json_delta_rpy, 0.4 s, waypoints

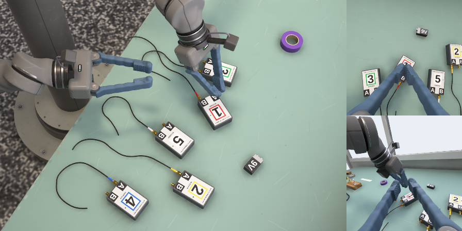R 537 -20 206, 66 75 -9, 75 -66 0, 20. L 639 109 112, 47 5 -88, 12 -99 1, 0. Camera 952 -343 1081, -31 31 -90, 69 72 1

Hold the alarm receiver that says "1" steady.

{"right": {"position": {"x": 0.1, "y": 0.2, "z": 0.3}}, "left": {"position": {"x": 2.5, "y": -0.8, "z": -27.6}, "rotation": {"roll": 0.4, "pitch": -1.3, "yaw": -18.1}, "grip": 0.32}}
